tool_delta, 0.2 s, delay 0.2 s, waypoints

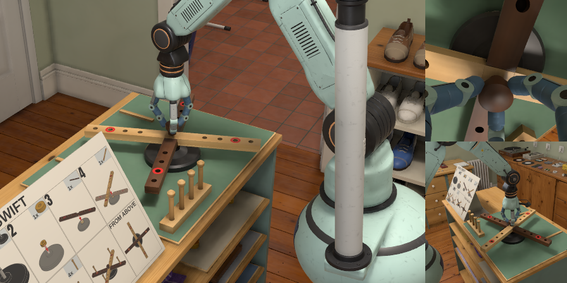R -89 905 1488, -1 100 0, 92 1 -38, 27, tips 0 -22 145, 18 11 145, -19 11 145. Base. Camera 1863, 1 54 84, 100 -2 0

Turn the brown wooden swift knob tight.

R500500499500500501503t500498500i502501500m498501500 B500500500
